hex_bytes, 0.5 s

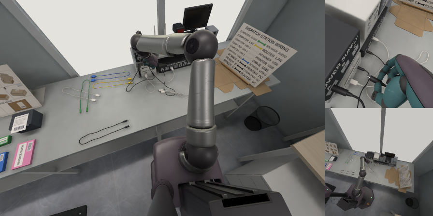R -94 569 650, -37 91 18, 90 30 31, 0, tips 18 35 106, 18 56 108, 7 45 63, -10 43 56, -22 42 51. Base. Head -6 61. Camera 752, 0 87 49, 100 0 0

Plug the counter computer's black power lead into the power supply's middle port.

91E7FC8468208137D2FFF800800800800800800800800800800800800800800800800800800800800
